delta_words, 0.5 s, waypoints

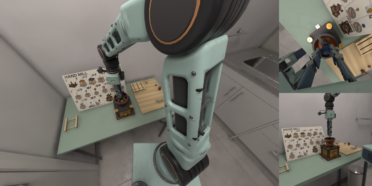R -133 472 393, 0 100 1, -1 -1 100, 30. Base. Camera 690, 0 77 64, 100 0 0

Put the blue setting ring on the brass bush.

R right 1 down 13 tipaway 0 open 14 B500500500
